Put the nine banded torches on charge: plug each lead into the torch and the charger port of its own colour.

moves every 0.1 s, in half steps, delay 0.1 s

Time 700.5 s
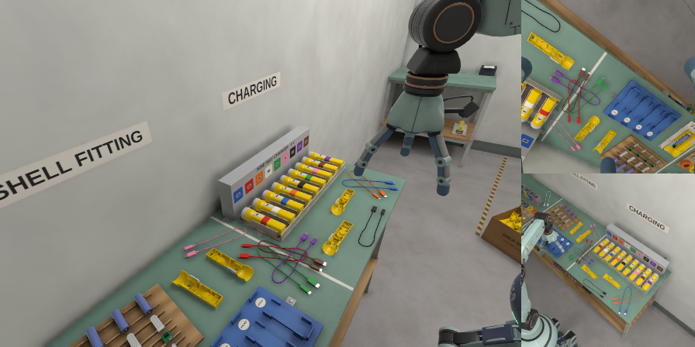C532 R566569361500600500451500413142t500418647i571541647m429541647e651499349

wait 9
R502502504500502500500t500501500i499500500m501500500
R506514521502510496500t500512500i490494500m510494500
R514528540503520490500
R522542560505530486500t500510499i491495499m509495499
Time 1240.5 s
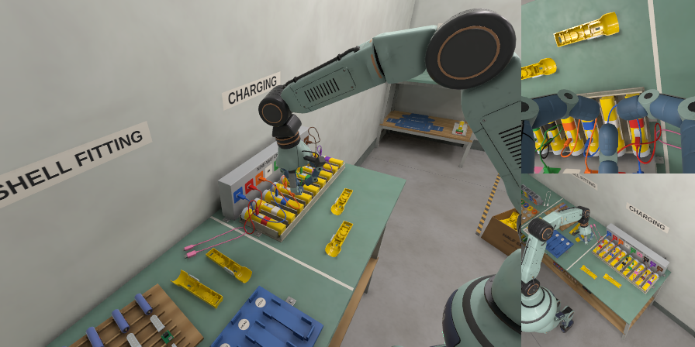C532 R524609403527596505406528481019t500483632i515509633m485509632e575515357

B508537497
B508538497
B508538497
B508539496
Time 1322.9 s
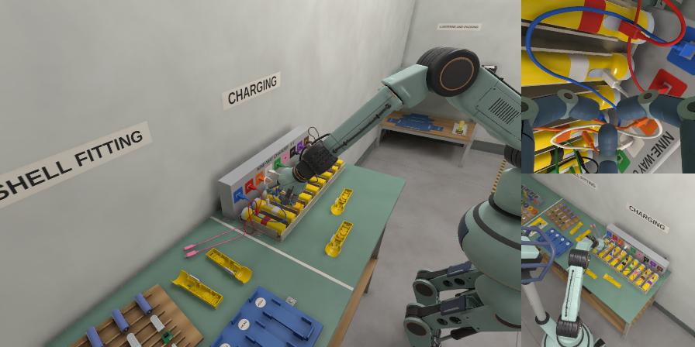C532 R510639437458581542449441563018t500483632i515509633m485508632e605536413

R522474484464542478500
R523472486464550482500
R525470494465556487500
R524470504469558489500
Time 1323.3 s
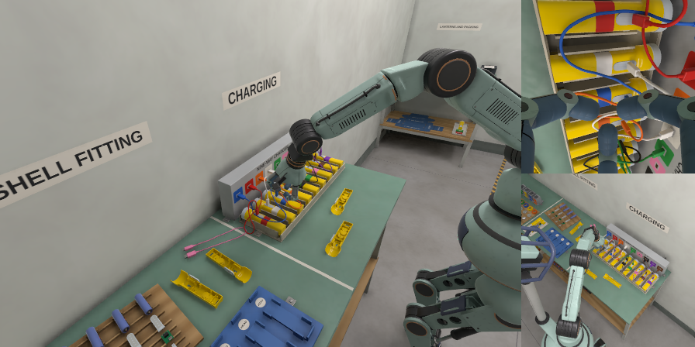C532 R515634434482594528466468588018t500483632i515509633m485508632e604537414

R523472512473560493500
R522474520478562498500
R520474526484564500500
R517476530486566501500
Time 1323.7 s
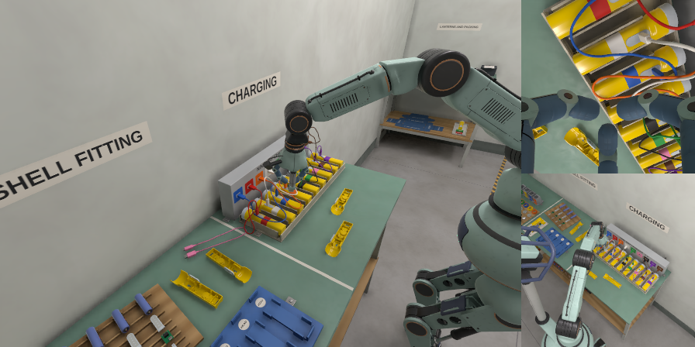C532 R521627436497599511515490598018t500483632i515509633m485508632e605537420

R517480532488566501500
R517482534492564501500
R517480534492564503500
R517480536491566505500
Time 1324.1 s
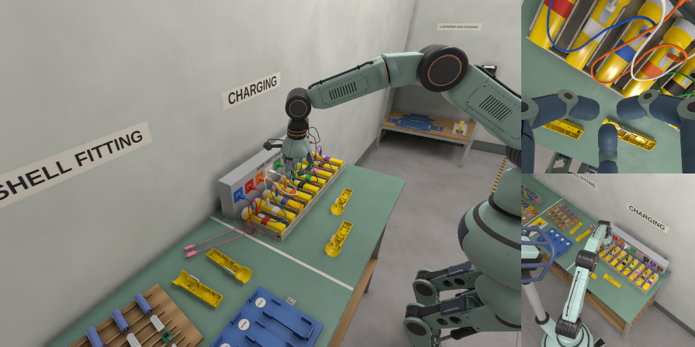C532 R524622442499600504556497583018t500483632i515509633m485508632e607536424

R516478538491566509500
R518480538491564511500
R520478538490562517500
R522476538490560523500
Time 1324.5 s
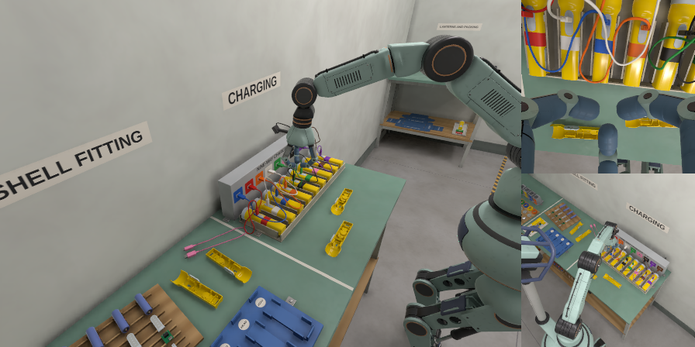C532 R528617451492600498591508540018t500483632i515509633m485508632e615528430

R522476538491556527500
R521478536495548532500
R519480532499538532500
R516482524500528526500
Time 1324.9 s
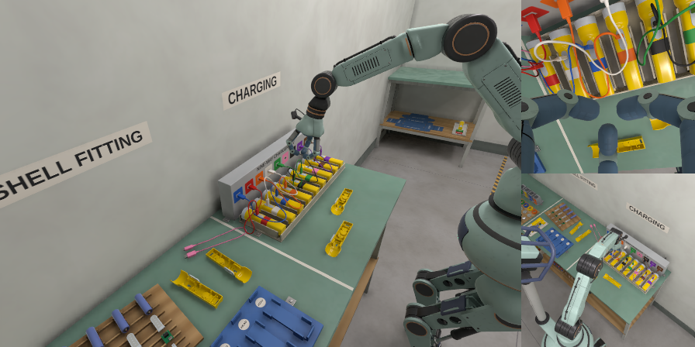C532 R532613458472596500596528503018t500483632i515509633m485508632e625519431

R512486519500522522500
R509490515502514516500
R507494511503508510500
hold
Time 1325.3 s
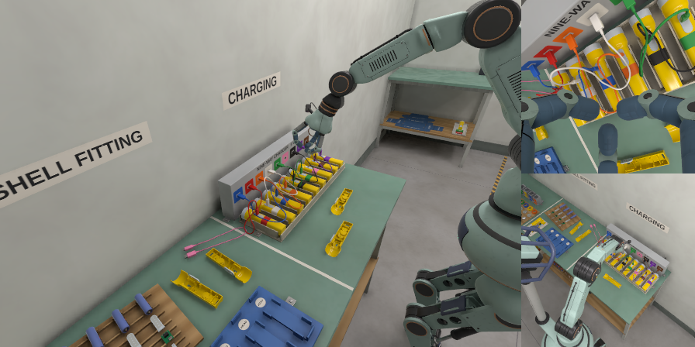C532 R534609463456589507589545487018t500483632i515509633m485508632e633512430

hold
hold
hold
B500503500
B500506500
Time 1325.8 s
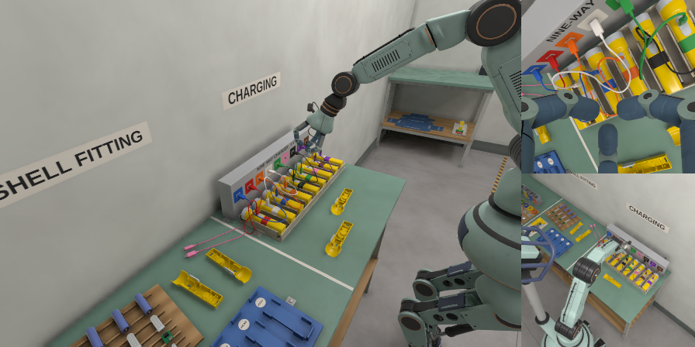C532 R535609464455589507588545486018t500483632i515509633m485508632e634512430

R498500498 B500509500
B500513500
B501516500
B501518500
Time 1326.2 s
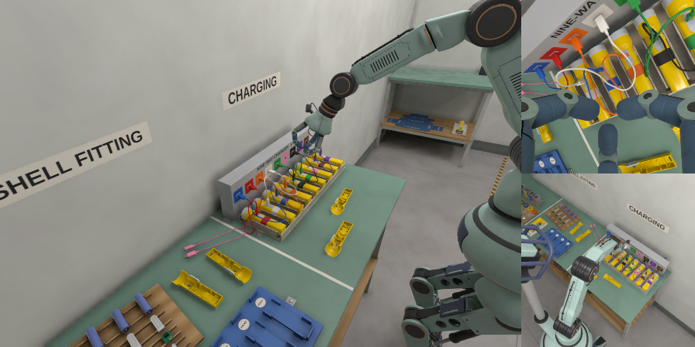C532 R532609461455589507588545486018t500483632i515509633m485508632e631512426

B501521500
B500524500
B500526500
B501528500
